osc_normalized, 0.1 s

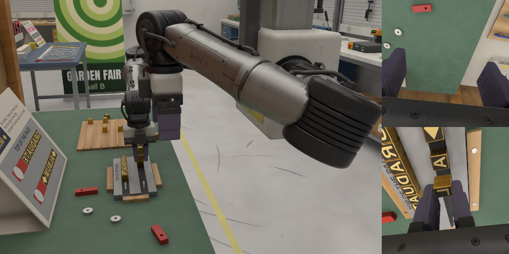R 410 -80 66, -1 1 -100, -100 -1 1, 19. L 380 330 310, 0 0 -100, 0 100 0, 94. Base. Camera 464 1016 551, -18 -92 -34, -98 19 0

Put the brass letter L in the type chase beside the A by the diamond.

[0.002, -0.001, -0.023, -0.004, -0.005, -0.007, 0.78, 0.000, 0.000, 0.000, 0.000, 0.000, 0.000, -1.00, 0.000, 0.000, 0.000]
